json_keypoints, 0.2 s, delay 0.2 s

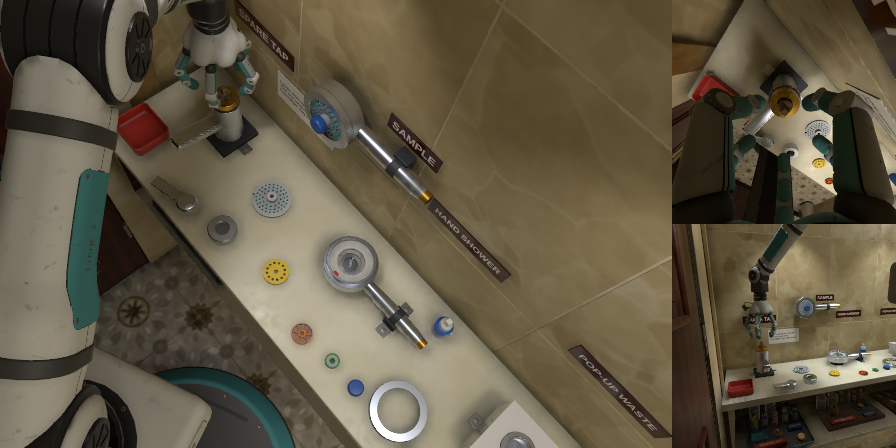R 686 186 197, 0 0 -100, -56 -83 0, 77, tips 0 -47 146, 44 -14 146, 27 38 146, -27 38 146, -44 -14 146. Camera 140 -204 1073, 39 8 -92, 41 -91 10
{"arm": {"points": [686.5, 185.8, 316.6, 713.8, 226.0, 196.6, 659.1, 145.3, 196.7], "thumb": [0.0, -46.7, 146.2], "index": [44.3, -14.3, 146.5], "middle": [27.5, 37.8, 146.2], "ring": [-27.5, 37.8, 146.4], "little": [-44.3, -14.4, 146.2]}}

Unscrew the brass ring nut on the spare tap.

{"arm": {"points": [695.0, 189.2, 300.9, 725.8, 227.0, 180.8, 663.8, 150.8, 181.1], "thumb": [0.0, -47.4, 146.2], "index": [44.4, -14.0, 146.6], "middle": [27.3, 38.4, 146.1], "ring": [-27.5, 38.0, 146.4], "little": [-44.0, -14.5, 146.0]}}
